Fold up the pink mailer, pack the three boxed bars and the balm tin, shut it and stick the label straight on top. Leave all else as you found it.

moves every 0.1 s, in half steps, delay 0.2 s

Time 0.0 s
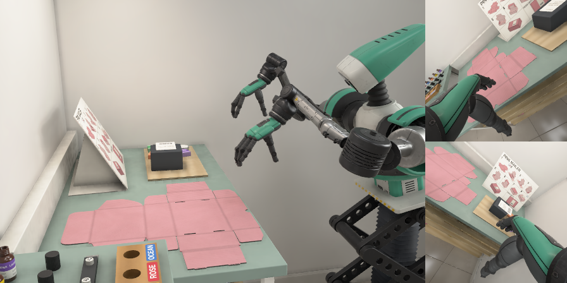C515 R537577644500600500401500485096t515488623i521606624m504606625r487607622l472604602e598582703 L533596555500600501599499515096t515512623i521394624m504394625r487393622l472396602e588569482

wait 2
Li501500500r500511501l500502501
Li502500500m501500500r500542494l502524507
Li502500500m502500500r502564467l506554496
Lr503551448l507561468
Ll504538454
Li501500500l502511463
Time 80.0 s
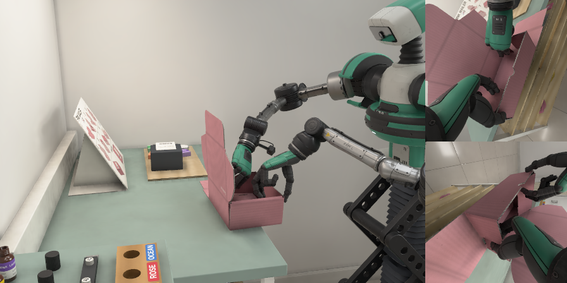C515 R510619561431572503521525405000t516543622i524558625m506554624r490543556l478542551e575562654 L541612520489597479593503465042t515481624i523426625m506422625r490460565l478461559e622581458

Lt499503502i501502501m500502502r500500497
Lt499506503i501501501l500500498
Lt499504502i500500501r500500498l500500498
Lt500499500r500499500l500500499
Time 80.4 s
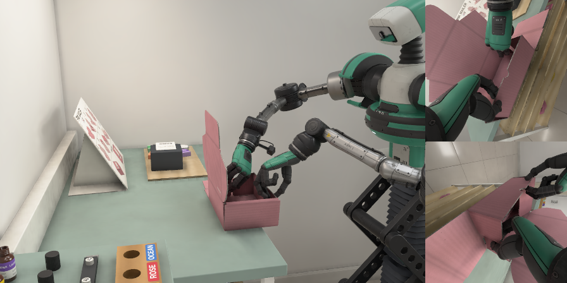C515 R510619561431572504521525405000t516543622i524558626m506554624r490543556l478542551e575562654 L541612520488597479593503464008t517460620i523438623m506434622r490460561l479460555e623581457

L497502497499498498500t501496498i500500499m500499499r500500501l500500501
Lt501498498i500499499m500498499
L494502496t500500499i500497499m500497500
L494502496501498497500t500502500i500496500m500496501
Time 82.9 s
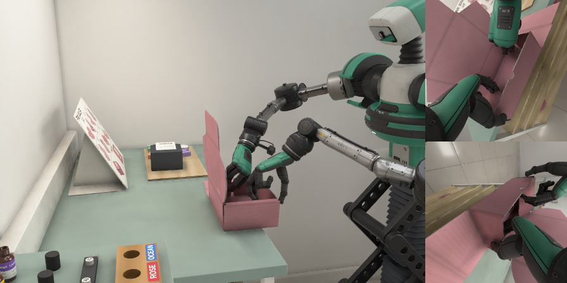C515 R510619561431572503521525405000t516543622i524558625m506555624r490543556l478542551e575562654 L537613518493597478595499468056t515489624i524418625m506417625r490460566l479461559e620580459

L493508492494492485500m500501500
L492510495494488483500m500500501
Rt501519492 L492512495492486479500m500499501
L493512494493484477500m499498501
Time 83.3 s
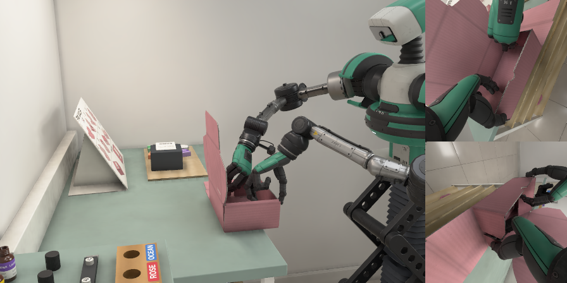C515 R510619561431572503521525405000t516543622i524557625m506555624r490543556l478542551e575562654 L536613516503597475595490472055t515488624i524418625m507419624r490460566l479461559e616579462

L494508496494484479500m499497501
L494506496496486482500
L497504497
L499502498499498496500m499498500
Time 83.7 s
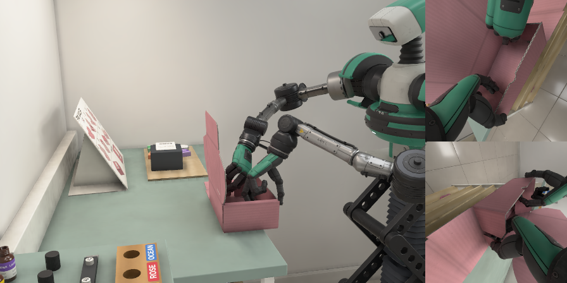C515 R510619560431572503521525405000t516543623i524557625m506555624r490543556l478542551e575562654 L536615515518594472595476482056t515488624i524418625m506417625r490460566l479461559e611579466

Lm500497500
hold
L501500497501504502500
L514498492503516507500
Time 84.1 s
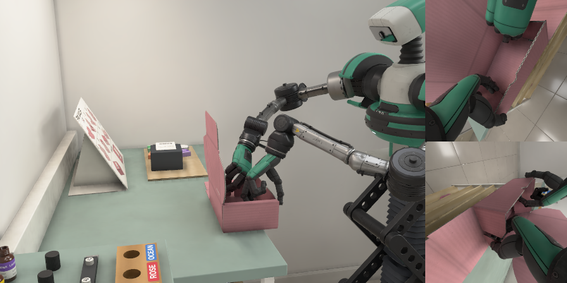C515 R510619560431572503521525405000t516543623i524557625m506555624r490543556l478542551e575562654 L536615515522593472595473484057t515488624i524418625m506415625r490460566l479461559e609578468

L523496487505528513500t500501500i500499500m500498500
L520496484505534513500
L510498481505536509500t500503500i500497500m500498500
L502502482506538504500
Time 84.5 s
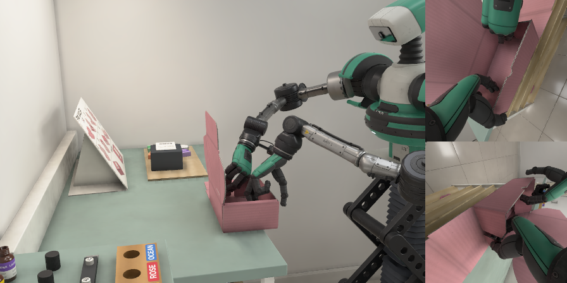C515 R510619561431572503521525405000t516543623i524557625m506555624r490543556l478542551e575562654 L539615514511595471593480470059t515489624i524418625m506412626r490460566l479461559e614579463

L496504482505538502500t500501500i500499500m499500500
L492506486504538500500m499501500
L491506486502538499500t500497500i500503500m500504500
L489504489502538499500m500505500
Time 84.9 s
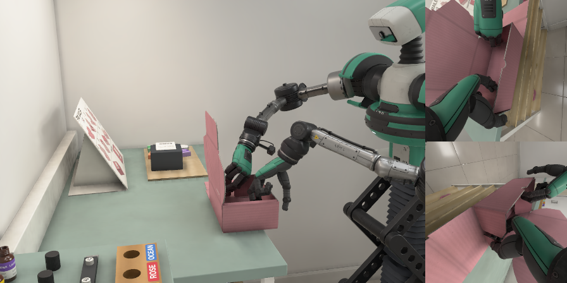C515 R510619560431572503521525405000t516543623i524557625m506555625r490543556l478542551e575562654 L539615510500596473582485445062t515491624i524415625m506411625r490460566l479461559e620578457

L488504492501538497500t500495500i500505500m500505500
Rt502520491i497487495 L489504493503538497500t500495500i500503500m500502500
L489504493503538497500t501494500m500502500r500500498l500500499e491488499
L489506493503538497500i500501500l500499498
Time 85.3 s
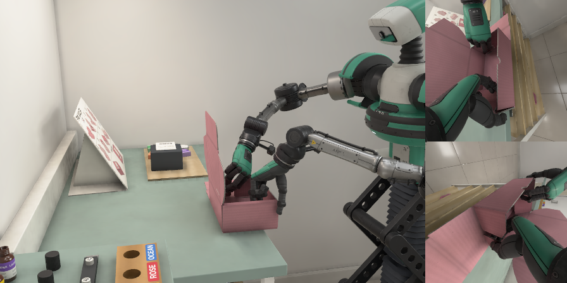C515 R510619560431572503521525405000t516543623i524557625m506555625r490543556l478542551e575562654 L536616508494597475563485424054t515487624i524419625m506416625r490460566l479461559e621576455

L490506495501538497500m500501500r500499498
L490506497500538496500t500499500
L490506497500538496500t500495500i500505500m500505500r500500499
L489510498496534495500
